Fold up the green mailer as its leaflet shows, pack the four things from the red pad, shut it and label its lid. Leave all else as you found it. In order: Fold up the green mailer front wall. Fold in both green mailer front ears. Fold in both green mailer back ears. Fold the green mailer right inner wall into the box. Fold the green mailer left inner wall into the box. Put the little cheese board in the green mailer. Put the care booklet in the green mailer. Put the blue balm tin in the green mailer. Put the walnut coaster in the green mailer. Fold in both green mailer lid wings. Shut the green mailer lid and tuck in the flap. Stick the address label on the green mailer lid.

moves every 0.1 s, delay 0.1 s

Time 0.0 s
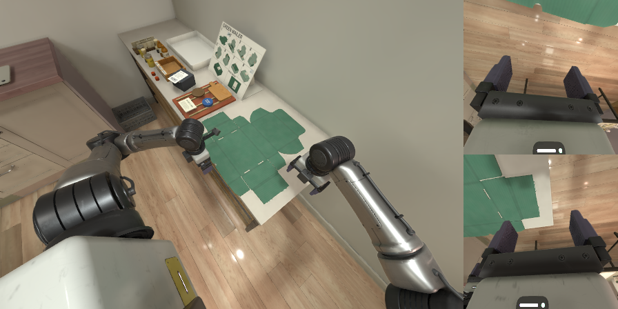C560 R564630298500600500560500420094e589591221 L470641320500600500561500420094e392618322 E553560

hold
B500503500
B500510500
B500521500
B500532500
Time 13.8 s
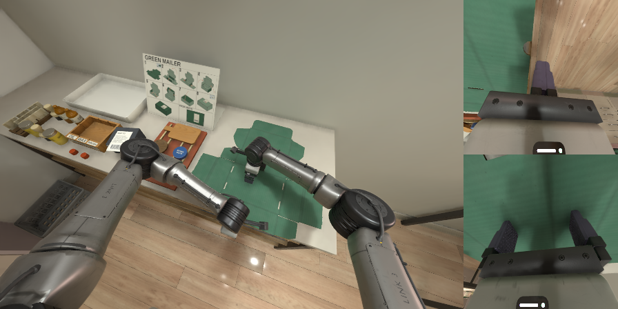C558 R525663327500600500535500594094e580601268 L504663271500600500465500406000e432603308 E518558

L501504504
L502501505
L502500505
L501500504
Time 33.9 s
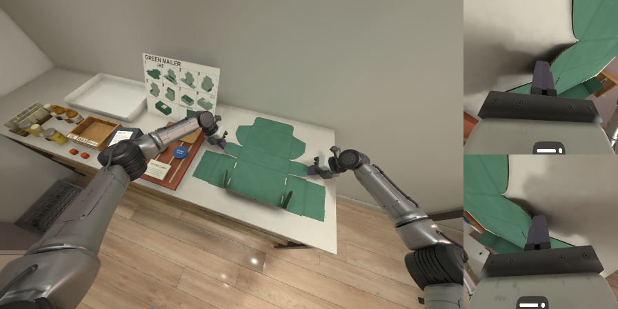C558 R587660328449584518579554472000e618604240 L495660360551584482579446472000e421604306 E518558

R484491506499500499500 L515491494501500501500e504495503
R484489505498500495500 L515489494502500505500e506492504
R482490505497499491500 L517489493503500509500
R481491505496499489500 L518491492504501511500
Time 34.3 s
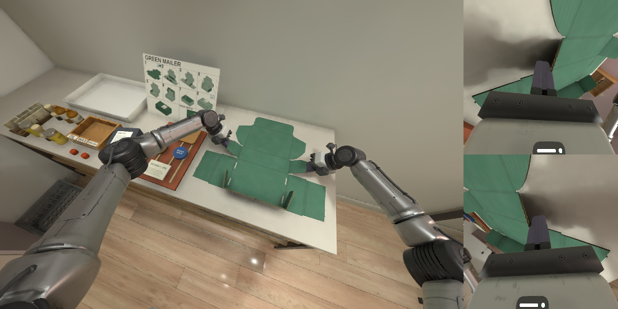C558 R581654330454587517582549471000e617601243 L501654358546587484583451472000e422600308 E518558

R480493505495500487500 L518492492504501512500
R480495505495500486500 L518494492505500513500
R479500505495500488500 L520499491505500512500
R477504506496499491500 L522503490504500510500
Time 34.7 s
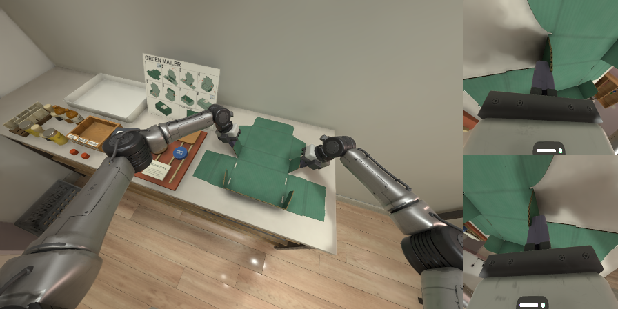C558 R573650333470595511589532468000e612595251 L508650355530595490590468469000e430594311 E518558

R477509506498499494500 L523508489502500506500
R479508507499500496500 L522509491501500503500
R481512507 L519513493
R483515506499500498500 L516516494501500502500
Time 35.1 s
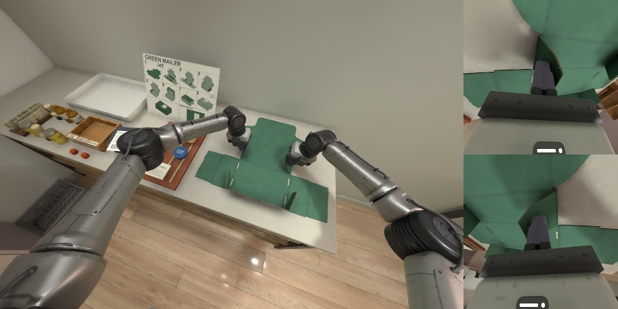C558 R565653336476597509591525468000e605597257 L517653352524597491591475468000e440596311 E518558

R487518504498500493500 L512519495503500507500e521501498
R491518503497500490500 L509518497504500510500
R496510502497500493500 L504510500503500507500
R500501500 L500501500
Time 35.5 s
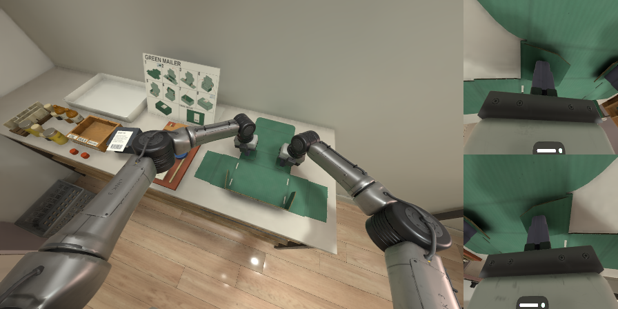C558 R560661337486599505593515468000e597598261 L522661350514599495593485468000e448596310 E518558

R505489498501500502500e510492496 L494488501499500498500
R511477496502500505500 L489477504498500495500
R518473494501500501500 L483473507500500499500
R522476492498500495500 L478476508502500505500
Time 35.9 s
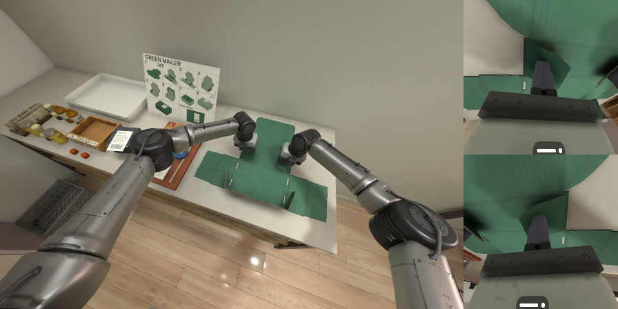C558 R563654336483598506593518468000e604594259 L518654352517598494593482468000e442593312 E518558

R526482490497500492500 L474481510503500508500
R527485490496500491534 L473485510503500510534
R519483493496500492500 L482481506501500509500
R506480496495500495500 L495478502498500508500e509483503
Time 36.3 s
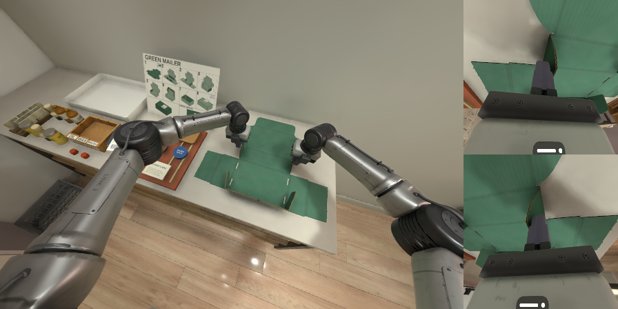C558 R574645332496600501594504467000e608587257 L507645355503600498594496467001e437586313 E518558

R492482491487500500500 L509483500490500508500e532487501
R483486485478500505500 L518491497484500508500
R481491484476500507500 L514497496488500505500
R483494486480500507500 L505499497495500502500
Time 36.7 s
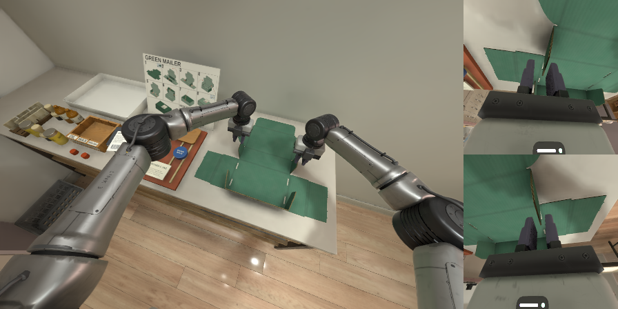C558 R570639327493597479594500467028e602585262 L512640355494598482594500467033e452583313 E518558

R488498491488500505500
hold
hold
hold
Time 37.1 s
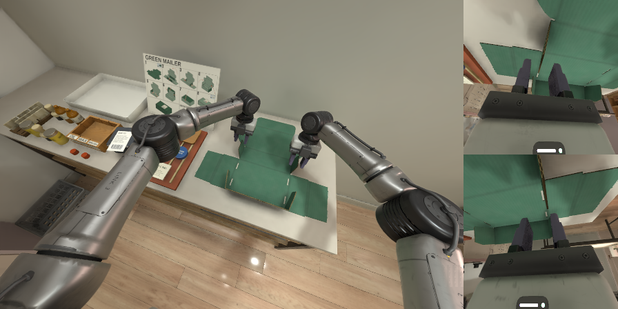C558 R566638324488593465594500467034e599586264 L512640354493598480594500467034e452583313 E518558

hold
hold
hold
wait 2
R501505498497500501496 L501508500498500501500
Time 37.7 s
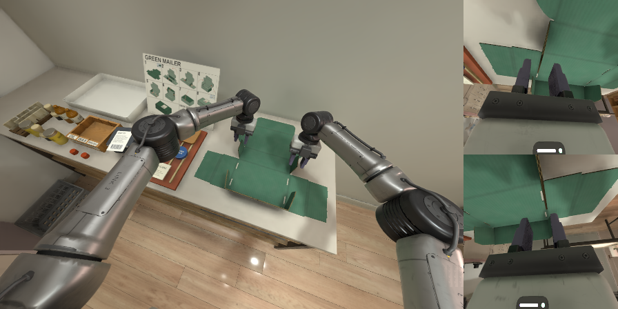C558 R567638324488593465594500467034e599586264 L512640354493598481594500467034e452583313 E518558

R502510495494500502500 L502515499496500501500
R502512493493500503500e495504503 L504519498496500501500
R502512494493500503500e493505504 L503518499498500501500
R503512495492500502500 L503516499
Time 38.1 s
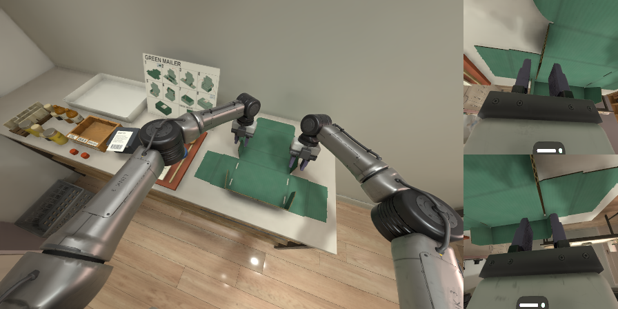C558 R567642322485589457594500467033e597588265 L513646354492597476595500467034e458587311 E518558

R502511495493500502500 L502512499
R501507496496500502500 L501507499
hold
L500500501
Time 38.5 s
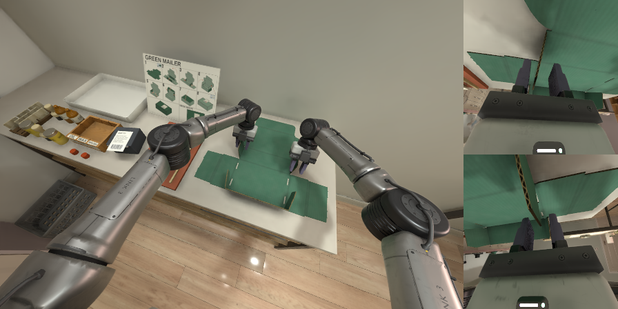C558 R568646320482585450594500467030e594591265 L514650354491597476594500467034e459589310 E518558

L500500501500500500466
L500500500
hold
hold
hold
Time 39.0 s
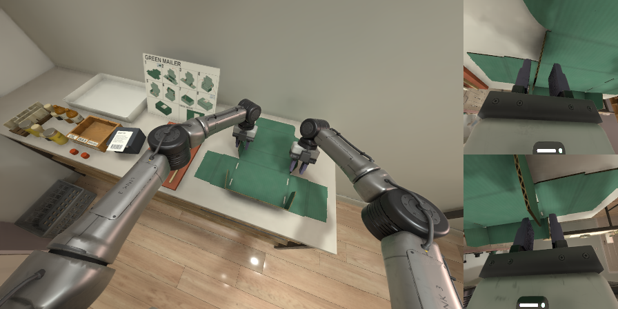C558 R568646320482585450594500467030e594591265 L514650354491597476594500467034e460589310 E518558

hold
hold
hold
hold
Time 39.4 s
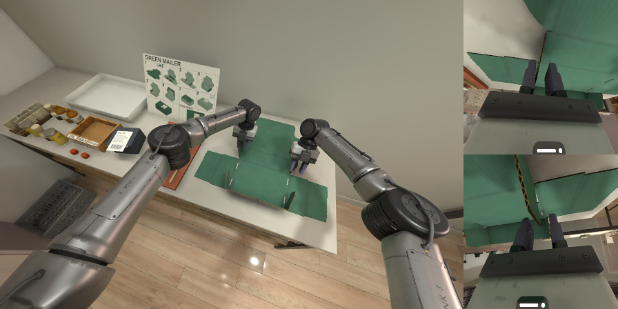C558 R568646321482585450594500467030e594591265 L514650354491597476594500467011e460589310 E518558

hold
hold
hold
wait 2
R499500501500499500500 L498498498506500498500
